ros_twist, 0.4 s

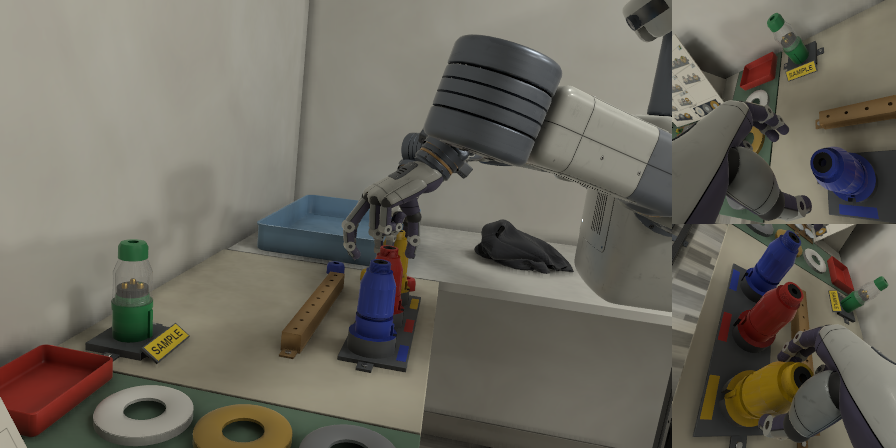R 449 -145 894, 1 0 -100, 38 93 0, 62, tips 15 8 124, 24 85 126, 6 85 125, -10 40 66, -22 40 59. L 448 125 961, 0 0 -100, -91 -42 0, 73, tips 15 -3 124, 24 -91 125, 6 -90 125, -10 -40 66, -22 -39 59. Camera 374 938 1171, 17 -96 -21, -98 -20 9

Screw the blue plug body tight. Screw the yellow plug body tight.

right_twist: {linear: {x: -0.001, y: -0.001, z: -0.001}, angular: {x: -0.02, y: 0.00, z: 1.89}}
right_gripper: {position: 0.062}
right_thumb: {thumb_x: 0.000, thumb_y: 0.000, thumb_z: 0.000}
right_index: {index_x: 0.000, index_y: 0.000, index_z: 0.000}
right_middle: {middle_x: 0.000, middle_y: 0.000, middle_z: 0.000}
right_ring: {ring_x: 0.000, ring_y: 0.000, ring_z: 0.000}
right_little: {little_x: 0.002, little_y: -0.003, little_z: 0.003}
left_twist: {linear: {x: 0.008, y: -0.065, z: -0.088}, angular: {x: -0.01, y: 0.00, z: 0.17}}
left_gripper: {position: 0.062}
left_thumb: {thumb_x: 0.000, thumb_y: -0.015, thumb_z: 0.000}
left_index: {index_x: 0.000, index_y: 0.015, index_z: 0.000}
left_middle: {middle_x: 0.000, middle_y: 0.012, middle_z: 0.000}
left_ring: {ring_x: 0.000, ring_y: 0.000, ring_z: 0.000}
left_little: {little_x: 0.000, little_y: 0.000, little_z: 0.000}
